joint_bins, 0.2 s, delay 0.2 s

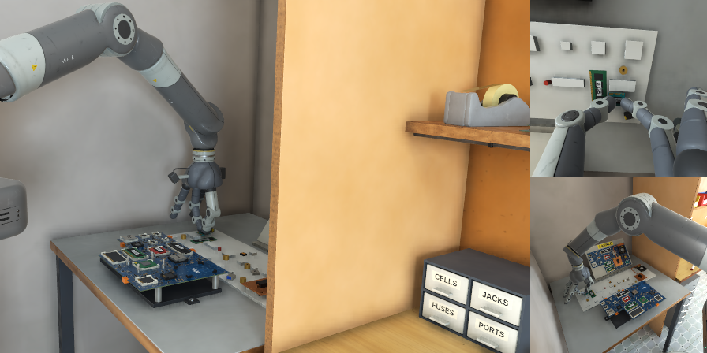R joints 3 61 -2 65 -15 63 -83, 758 -53 39, 0 0 -100, 49 87 0, 7, tips 0 -17 176, 30 115 165, 0 13 178, -30 111 167. Torso joints 779. Base. Camera -464 -777 437, 90 40 -18, 41 -91 4

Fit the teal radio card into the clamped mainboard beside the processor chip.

134 102 129 169 132 111 128 1 128 128 128 128 128 128 128 128 128 128 128 128 128 128 128 128
